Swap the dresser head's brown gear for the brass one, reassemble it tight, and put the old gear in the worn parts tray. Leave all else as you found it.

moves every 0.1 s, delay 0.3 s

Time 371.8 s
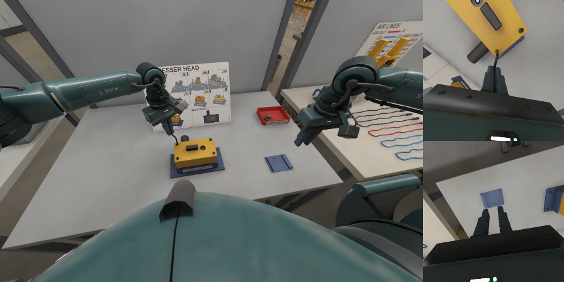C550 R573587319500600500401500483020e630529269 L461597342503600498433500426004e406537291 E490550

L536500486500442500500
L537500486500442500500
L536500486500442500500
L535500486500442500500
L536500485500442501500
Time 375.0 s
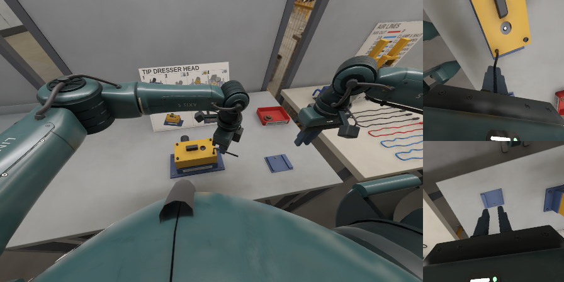C550 R573587319500600500401500483020e630529269 L512600321495600501543501590004e442537301 E490550

L483500495499559500500
L482500499500559500500
L483500503500559500500
L484500507500559501500
L486500510501559500500
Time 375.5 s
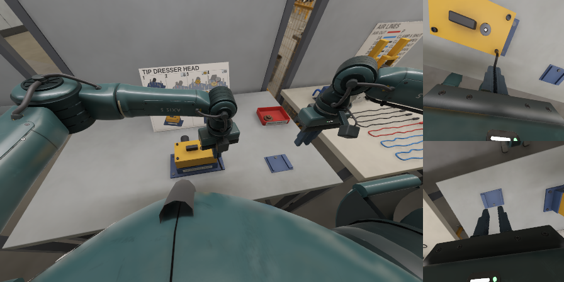C550 R573587319500600500401500483020e630529269 L506600316499600504596500527004e432536300 E490550

L488501513501559499500
L491501516501560499500
L495501518501560500500
L499500518501560500500
L503500518500560499500
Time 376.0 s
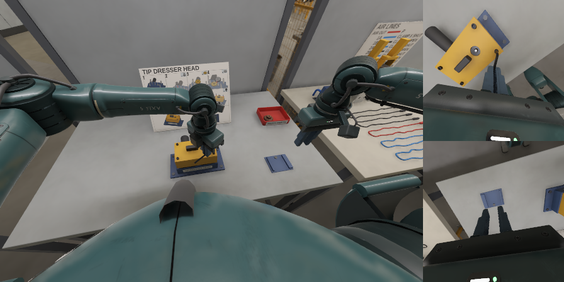C550 R574587319500600500401500483020e630529269 L497600319503600503569500428004e423536298 E490550

L507501518500560499500
L510500516501561499500
L514500514501561499500
L516500511500558499500
L512500507500538499500
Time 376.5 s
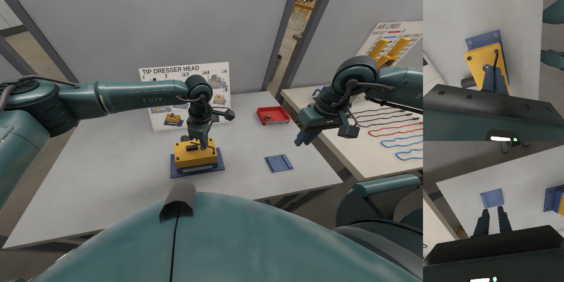C550 R574587319500600500401500483020e630529269 L495600327504600498470499405004e425537299 E490550

L507500503501517498500
hold
hold
L501500499500489500500
L497499497501477500500
